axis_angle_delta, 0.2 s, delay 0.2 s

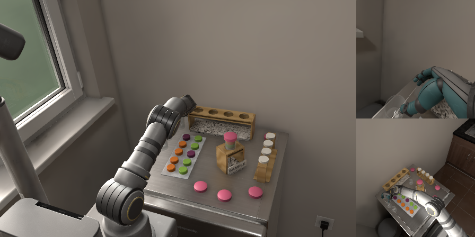R 675 142 84, -6 47 -88, 98 21 5, 57, tips 13 4 105, 18 74 105, 3 74 105. Base. Camera -424 -435 906, 75 37 -55, 39 -92 -8

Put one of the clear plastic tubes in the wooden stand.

position: -1.6 0.5 0.6; rotation: -0.04 0.23 0.97 6.2; gripper: 5.7; thumb: 0.0 0.0 0.0; index: 0.0 0.1 0.0; middle: 0.0 0.0 0.0
base: 0.0 0.0 0.0
